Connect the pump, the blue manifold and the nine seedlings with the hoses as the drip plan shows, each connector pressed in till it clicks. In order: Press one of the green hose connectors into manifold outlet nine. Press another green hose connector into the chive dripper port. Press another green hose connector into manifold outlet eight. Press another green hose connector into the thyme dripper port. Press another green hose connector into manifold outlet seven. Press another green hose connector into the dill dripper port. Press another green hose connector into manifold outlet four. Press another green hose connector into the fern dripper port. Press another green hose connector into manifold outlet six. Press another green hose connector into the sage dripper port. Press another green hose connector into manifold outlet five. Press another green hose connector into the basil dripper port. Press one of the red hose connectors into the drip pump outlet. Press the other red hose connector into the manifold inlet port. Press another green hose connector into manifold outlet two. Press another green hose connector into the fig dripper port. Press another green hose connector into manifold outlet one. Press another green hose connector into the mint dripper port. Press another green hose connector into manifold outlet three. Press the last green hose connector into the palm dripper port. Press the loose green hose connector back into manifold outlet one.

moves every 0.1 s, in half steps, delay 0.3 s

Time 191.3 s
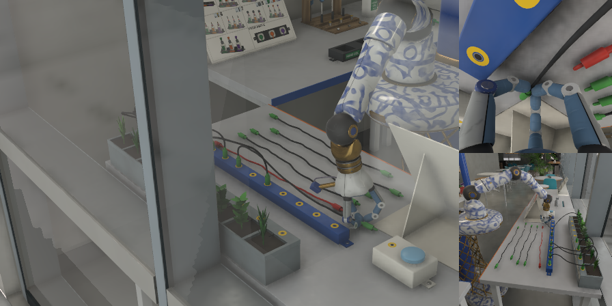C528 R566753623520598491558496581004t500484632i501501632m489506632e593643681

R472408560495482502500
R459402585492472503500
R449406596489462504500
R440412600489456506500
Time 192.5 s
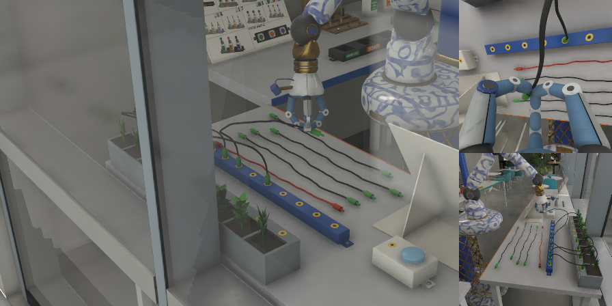C528 R533708664493596473497526596003t500485632i502502632m490506632e591602718

R376456491502480587500
R372462476501488589500
R368468461499496588500
R368480452493504587500
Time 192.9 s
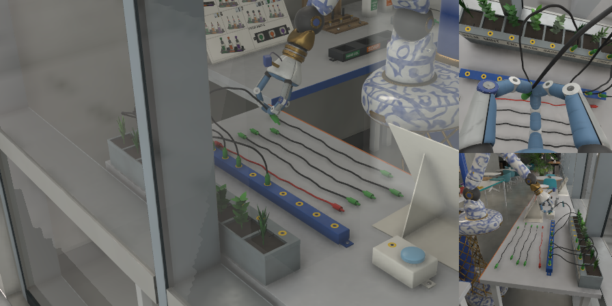C528 R508697668448578464464519591003t500485632i502502632m490506632e594597727

R375498447488508583500
R400540454488508565500
R431586464491504542500
R462620478494502522500
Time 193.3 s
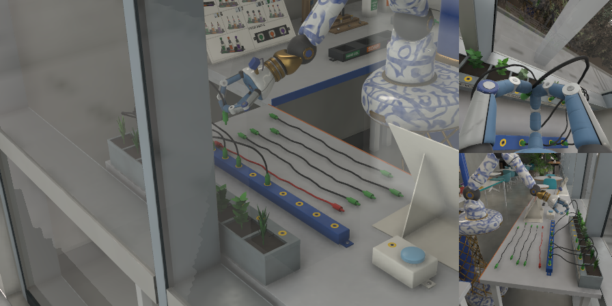C528 R481690660414535462458496591003t500485632i501502632m490506632e587607713

R484632488e459622455
R495606496
R502572496t500504498i496497496m504498497
R500536500t500505498i495496496m505497497
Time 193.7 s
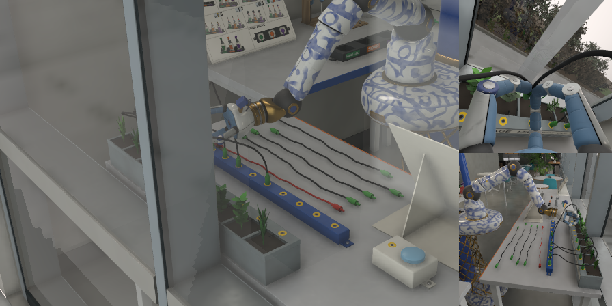C528 R467707654407511464463490592003t500485632i502502632m490506632e573633697

hold
hold
hold
hold
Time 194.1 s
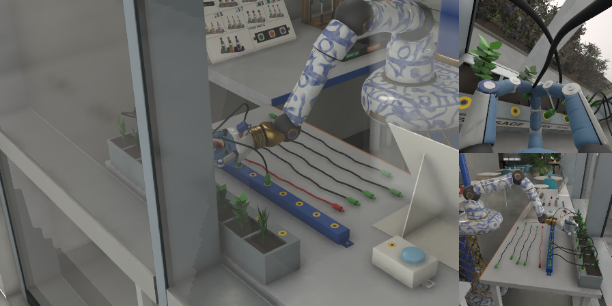C528 R467720654407510464463490592003t500485632i501502632m490506631e569647693

hold
hold
R504502502497504483500
R505504504494506464500
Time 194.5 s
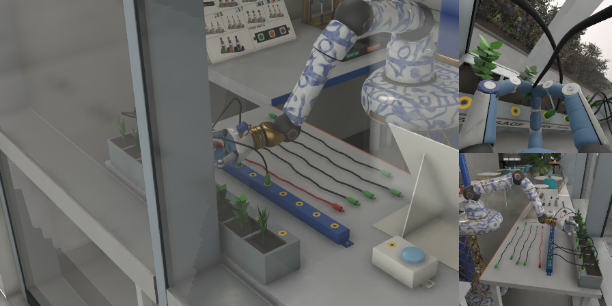C528 R467720654407510464463490592003t500485633i501502632m490506632e569647693

R504502506491508456500t500505497i494496495m506496496
R503502508492508455500t500506497i493495494m507496496
R504502506492506455500t500507496i492494493m508495495
R504502506493506457500t500508495i491493491m509495493
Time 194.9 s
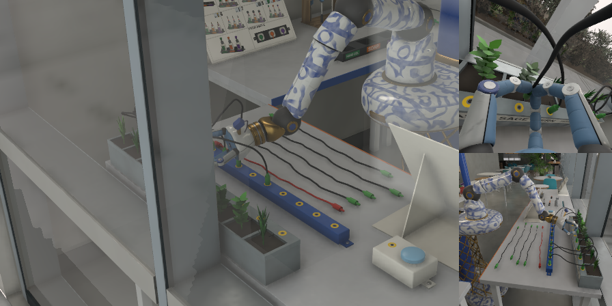C528 R467721654408520465464497593003t500485633i501502632m490506632e569643695

R503500503496504472500t500509494i489493490m510494492
Rt500510494i488492489m511493492
Rt500509495i490493491m510494493
Rt500507496i492494493m508495495
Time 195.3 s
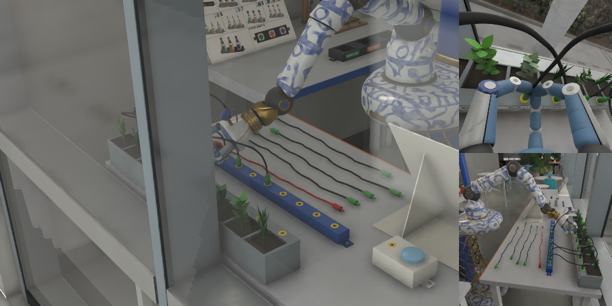C528 R468723656418547468471513595002t500486632i501502632m491505631e568633702

Ri491494493
Rt500506496i493495494m506496496
Rt500505497i494495495m505497497
hold
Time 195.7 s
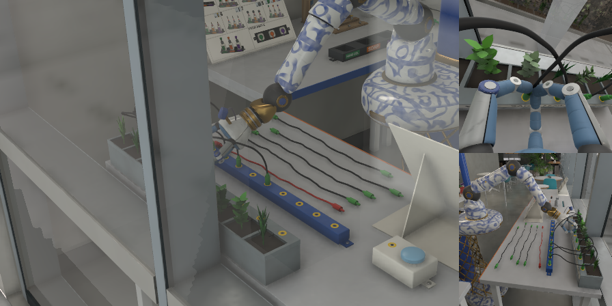C528 R468723656419549468472514595002t500486633i501502632m491505632e568632703

hold
R496504500
R494508499
R493510501
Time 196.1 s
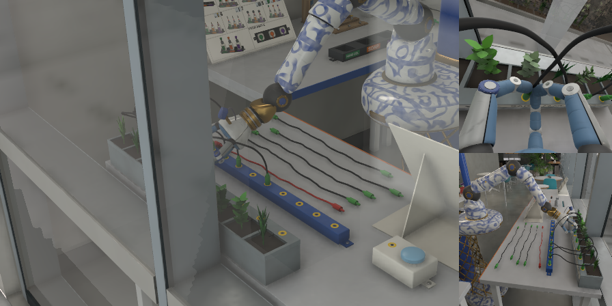C528 R468723656419549468472514595002t500486633i501502633m491505632e568632703

R495512502
R497512501
R498510499
Rt500506497m506496496
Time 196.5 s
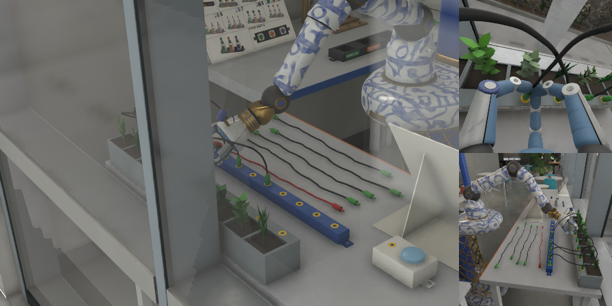C528 R467724656419549468472514595002t500486633i501502633m491505632e567633703

R500506500t500507496i492494493m507495495
Rt500508495i491494492m509495494
R503504499t500509495i490493491m510494493
Rt500510494i489492490m511493492
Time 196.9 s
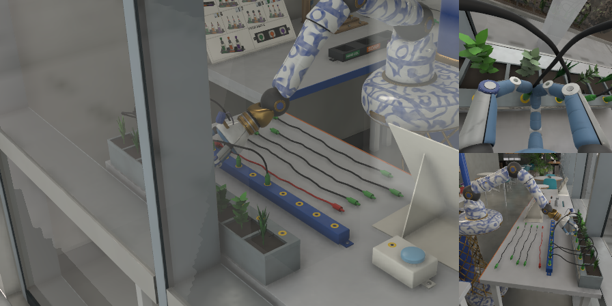C528 R467725656419549468472514595002t500486633i502502633m491506632e566635702

R503506499t500511493i487492488m512493491
hold
hold
R503506499527488532500
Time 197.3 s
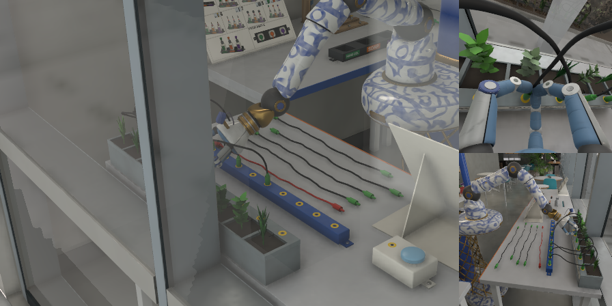C528 R467726656419549468472515595002t500486633i502502633m491505632e566635702

R502506496552476564500e544562423
R504508491567470579500i487491488
R503506493564472576500
R503504497541482550500
R503504499517494521500t500510494i488492490m511494492
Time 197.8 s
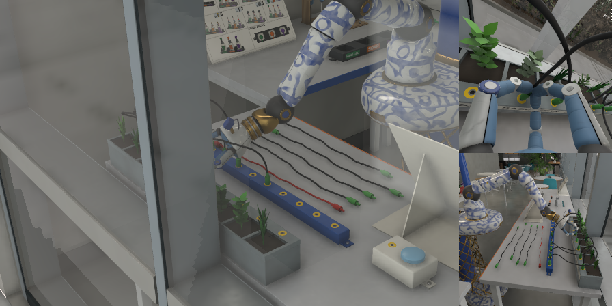C528 R467726655412536469463491593001t500486633i501502633m491505632e570640695

R499504502504500506500t500507496i492493493m508496495
Rt500504497i495495496m504497497
hold
Rm505497497
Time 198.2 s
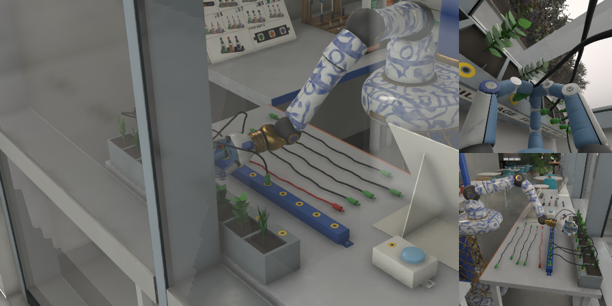C528 R468725654408514464462452579001t500486633i501503633m491505632e575652686

hold
hold
hold
hold
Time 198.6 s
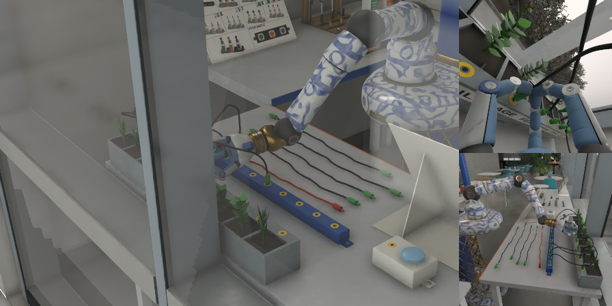C528 R468725654408513464462451579003t500486633i501503633m490505633e575653686

hold
Rt500505498
R503504503
R507504508
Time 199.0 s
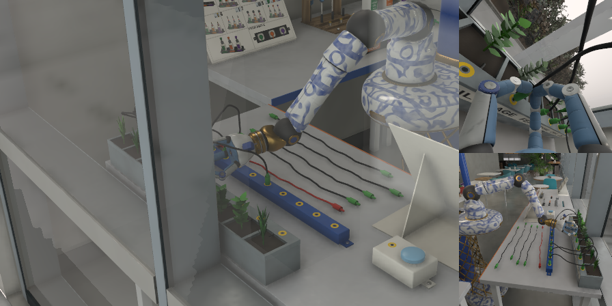C528 R468725654408513464463451579003t500486633i501503633m490505633e575653686

R508506510
R506510507
R501516503
R499520502
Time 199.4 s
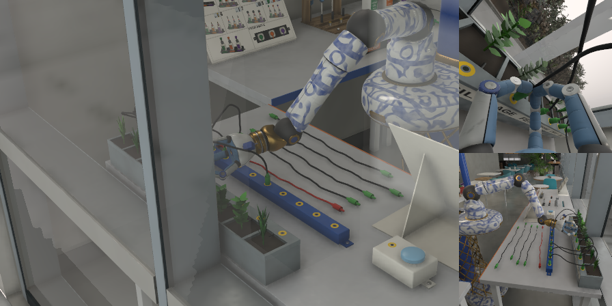C528 R468725654408513464463451579003t500486633i501503634m490505633e576653686

R500522504
R500522504
R501522503
R499520502
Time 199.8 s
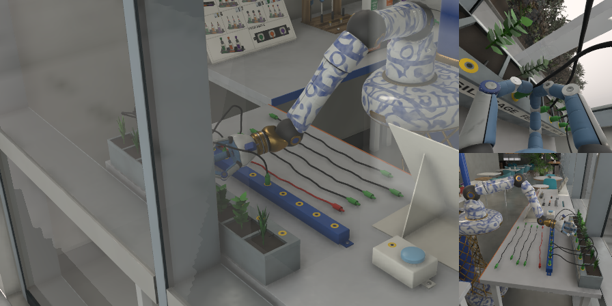C528 R469726655408512464463451579003t500486633i501503634m490506633e576653686

hold
hold
hold
R500506504t500504497i496494496m505498497
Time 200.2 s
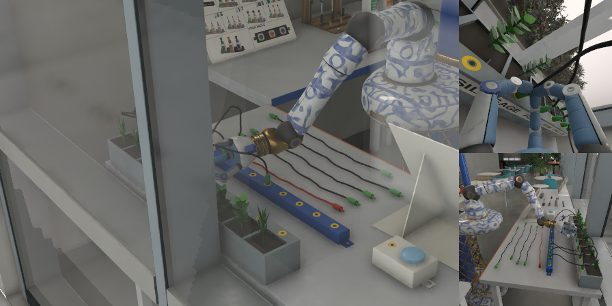C528 R469727655408512464463452579003t500487634i501504634m490505633e575655686

R500498504t500503498i501497497m503499498
R501492503t500498499i511503499m497503500
R501490503t500491500i518507499m490507500
R502490501t500487498i523509499m488508500
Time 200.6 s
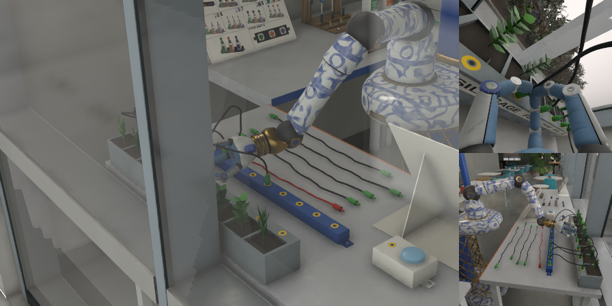C528 R469727655408513464463451579004t500486634i502504634m490505633e575654686

Rt500488498i521509499
Rt500495498i516507499
Rt500500499i510505500
Rt500502500
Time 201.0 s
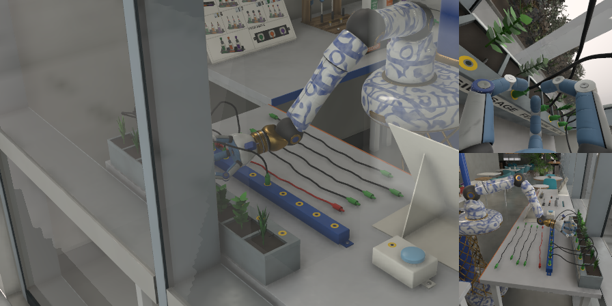C528 R469726655408513464462451579029t500476633i518511632m481511632e576652686

Ri502501501
Ri499500501
Ri497499501
Ri495497501
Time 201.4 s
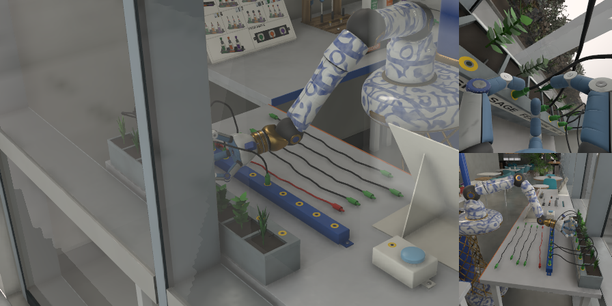C528 R469726655408513464463451579041t500473632i530516631m478513632e576652686

Ri493497501
Ri493496500
Ri494497500
hold
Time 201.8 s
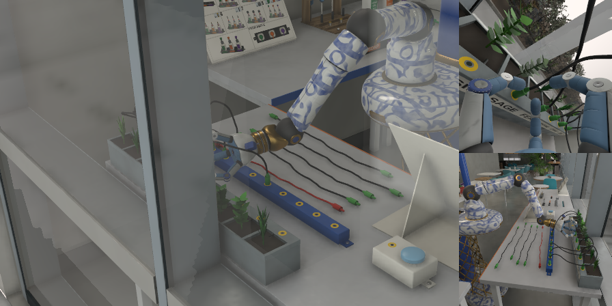C528 R469726655408513464463451579040t500474632i528516632m478513632e576652686

Ri497498500
hold
hold
R507496503
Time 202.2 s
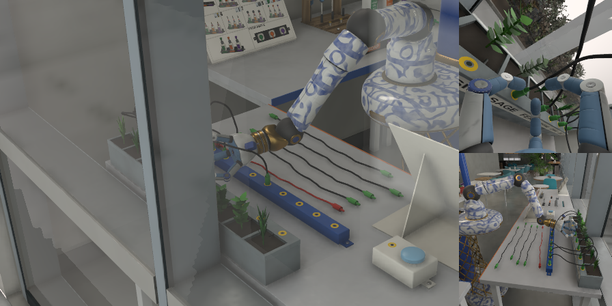C528 R469726655408513464463451579035t500474632i521512633m478513632e576652686

R520492509i500500499
R538488518
R554486527i502501500e530468492
R568484538e537462491
R579484552
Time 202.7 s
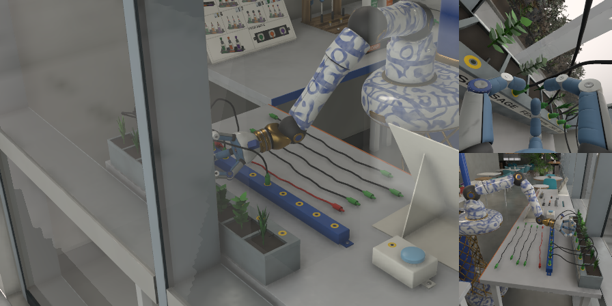C528 R472725656408513464462451579034t500474632i520512632m478513632e577651686

R586484562
R589484565
R581486557e534470498
R572486544
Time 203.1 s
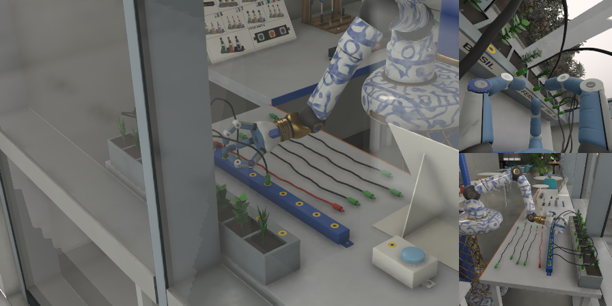C528 R487721665408513464462451578035t500474632i522512632m478513632e583643685

R568470525494500489500
R574448508485500471500
R576454498476502452500
R573482490470508436500
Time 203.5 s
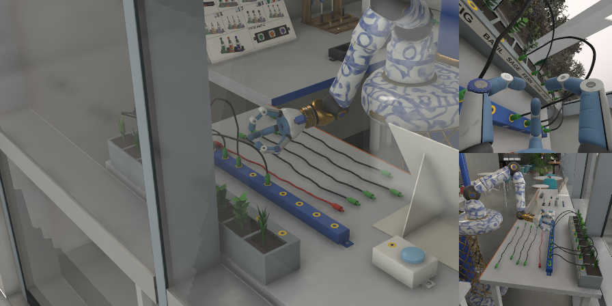C528 R503719676408514464461451578035t500474632i522513632m478513632e590636685

R565508484467514428500
R564518481466520425500
R565522479470528427500
R567522478474532427500
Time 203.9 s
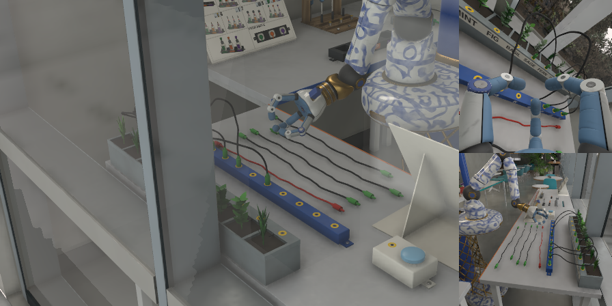C528 R518713675416540462452482586035t500474632i522513633m478513632e596613700

R568524476479538426500
R568524476484542429500
R570526473490548431500
R571526471495552434500e575520438
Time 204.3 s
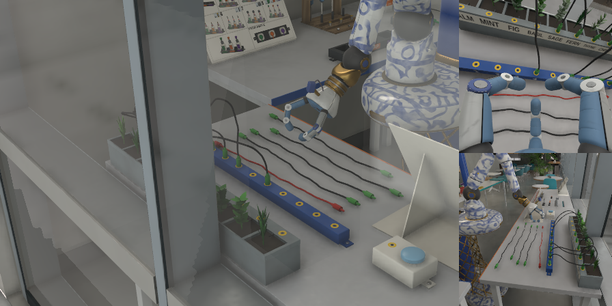C528 R532718671437570465472522594035t500474632i522513633m478513632e599602714

R572528467503556437500e589542411
R568528467511560443500e579558406
R564534470516564450500
R564540472519570458500
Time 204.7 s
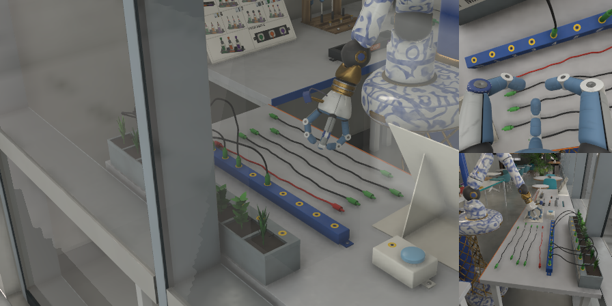C528 R548725666466591477519531593035t500474632i522513633m478513632e607601710

R568554472518570471500
R571566471512566484500
R557566478506546492500e541566455
R532552488502522496500e528550469
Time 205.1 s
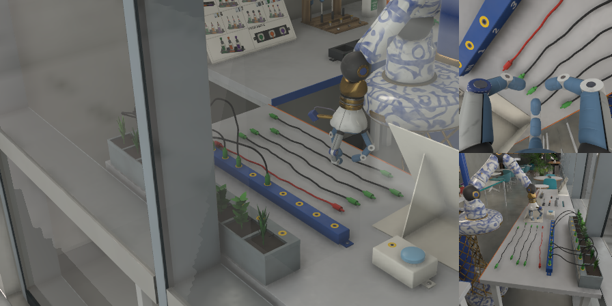C528 R562733661492600497566508575035t500474632i522513633m478513632e620614693

R511532494e512528484
R503512499
hold
hold
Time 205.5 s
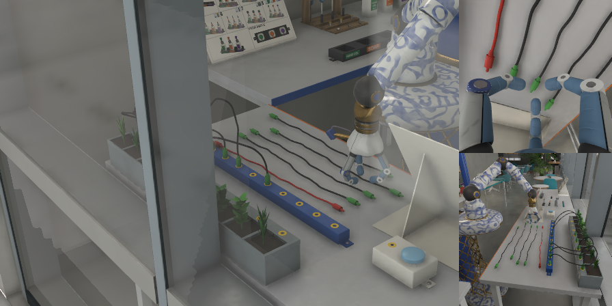C528 R572744657498600503584500554035t500474632i522513633m478513632e628628683

hold
R507524514500494500500t500503500i498499500m502498500
R514546526497490501500t500503499i497498498m503498498
R512550521497492501500t500502500i498499500m501499500
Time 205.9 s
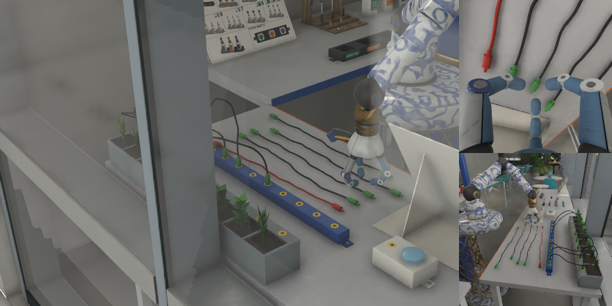C528 R572746657498600503584501554035t500474632i522513633m478513632e628629682

R505538509t500501500i498499499m502499499
R500528500t500504499i495497498m505497498
R501520498t500503501i497498501m503498501
R498510499t500504500i497498501m503498501
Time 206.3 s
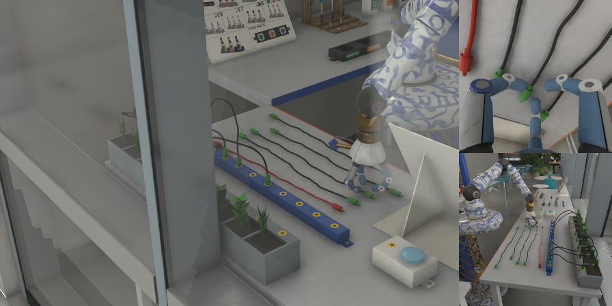C528 R574753660497600501581501558030t500477632i520511632m480512631e627630681

Rt500502502i498499502m502499503
R496506498t500502501i497498501m502499502
Rt500503501i497498501m502499502
R496508498t500503501i497498501m502498502
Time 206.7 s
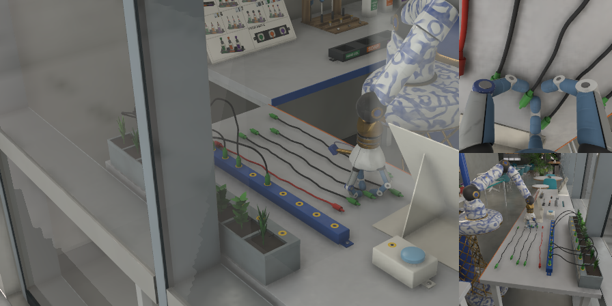C528 R574757660497600501581502558022t500481631i516509631m484509631e625632680

R496508498t500503501i497498501m502498502
Rt500503501i497498501m502498502
R498508499t500498501i497498501m498500502
R496508498i497498501
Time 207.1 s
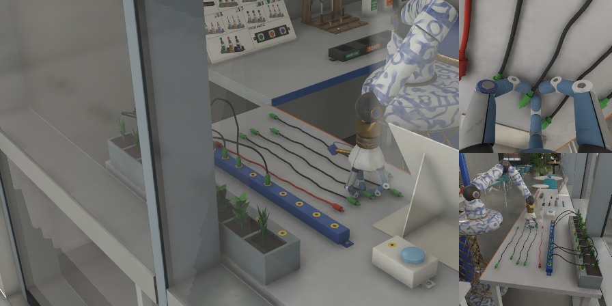C528 R574757660497600501581502558014t500484632i512507632m487508631e625633680

Ri496498501
Ri497498501
Ri497498501
Ri497498501
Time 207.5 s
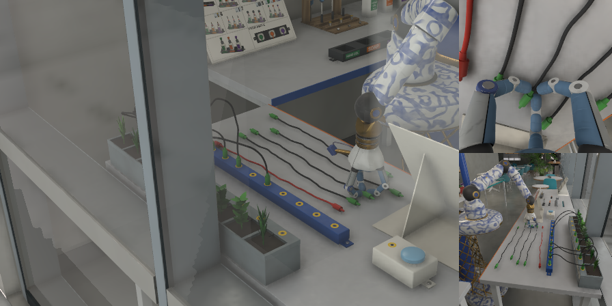C528 R573757659497600501581502558011t500484632i509505632m488509631e625633680

Ri497498501
Ri497498501
Ri497498501
Ri497498501
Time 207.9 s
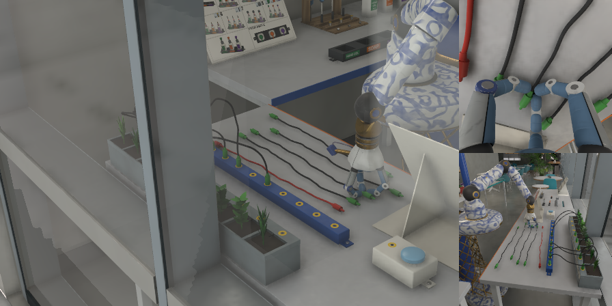C528 R573757659497600501581502558009t500484632i506504632m488509631e625633680

Ri497498501
Rt500502499i498498498m502497499
Rt500506497i494496494m507495496
Rt500510495i490494490m511493492
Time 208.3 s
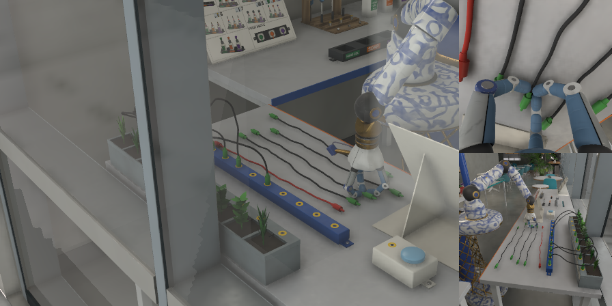C528 R573757659497600501581502558007t500483632i503502632m487509631e625633680

Rt500509496m509494494
Ri490494492
hold
hold
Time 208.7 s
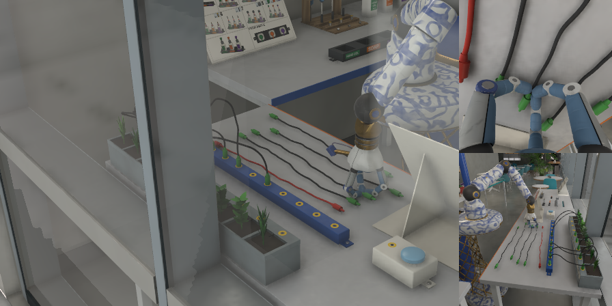C528 R573757659497600501581502558003t500485630i502502630m491506629e625633680

hold
hold
hold
hold
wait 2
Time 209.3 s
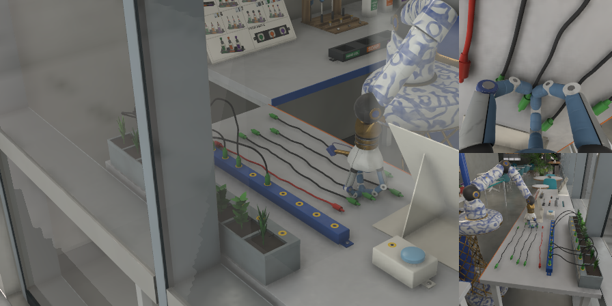C528 R573757659497600501581502558002t500485630i502502630m491506629e625633680

R502502501
R502498501
R502492501t500508496
R500488500i489493492m508495495
R500480500t500506498i492495495m505497497
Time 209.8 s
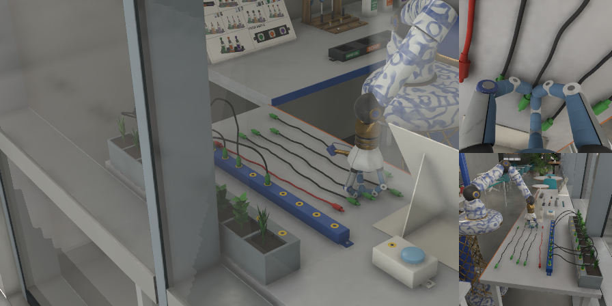C528 R573757659497600501581502558002t500485631i502502630m491506629e625633680

R499474502t500503499i495496497m502498499
R497464503t500504499
R490454502502496501500t500505498
R470430508500478500500i494496496
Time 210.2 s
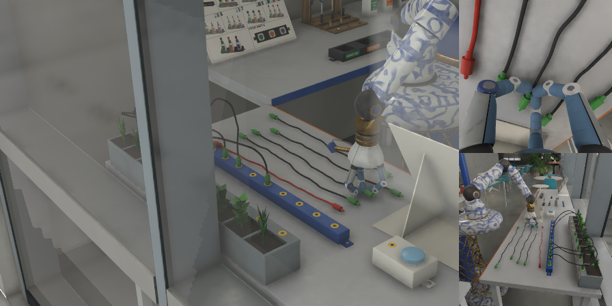C528 R573754659497600501581502558002t500486632i502502632m491506630e625632680

R448408513499460502500i494495495m504497497
R426404521492442512500t500506497i492494494m505496497
R417412523486432526500t500507496i491493493m506495496
R413422526482430540500t500508495i490493491m508495494
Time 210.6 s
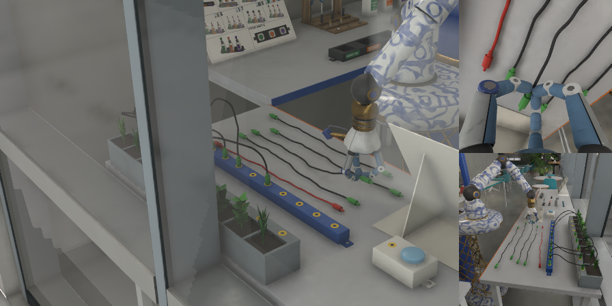C528 R569742660497600501575502566003t500486633i502502632m490506631e626625684

R416430525481436551500t500509494i489492490m509494493
R424440522488448554500t500510493i487492488m510494492
R431450521494456552500
R430452518499460555500
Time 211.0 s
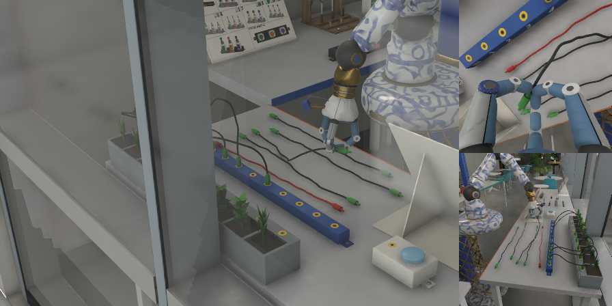C528 R553726664482598488541519589002t500486633i502502633m491506631e619609698

R421446523504460563500i488492489
R417438523511460571500
R415434518514464575500
R413436517516472580500
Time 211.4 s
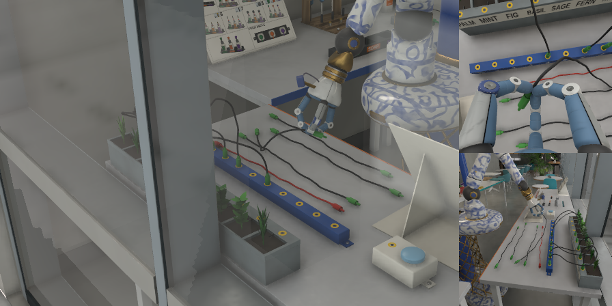C528 R535712669451582470493530595002t500486633i501502632m491505631e608598716

R407438521512484583500
R410458522505496579500
R419506518498504565500
R437562513494506546500
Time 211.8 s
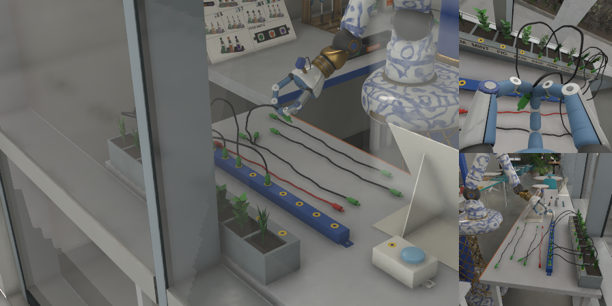C528 R516698673422550463460506592002t500486632i501502632m491505631e601597722

R461610508495504524500t500510494
R482634505e435636413
R493640501501502503500
R498628499
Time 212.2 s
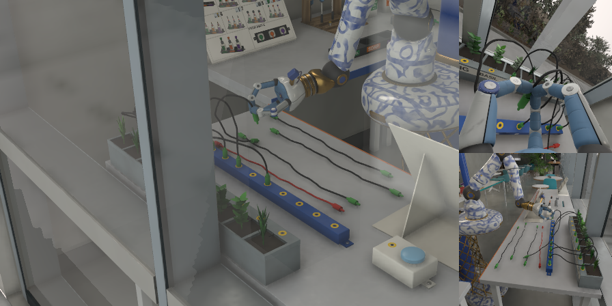C528 R501698676408518464462491592001t500486632i501502632m491505631e588611706

R500596500
R501556503
R502524501i489492490m510495493
Rt500506496i492494494m506497496
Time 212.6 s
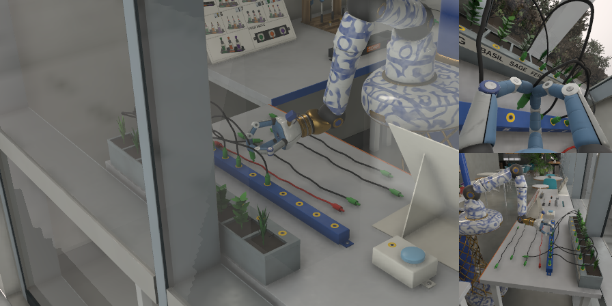C528 R499728677407513465463490593001t500486632i501502632m491505631e576638691

Rt500505498i494495496m504498498
hold
Rt500505497
Rm505497497
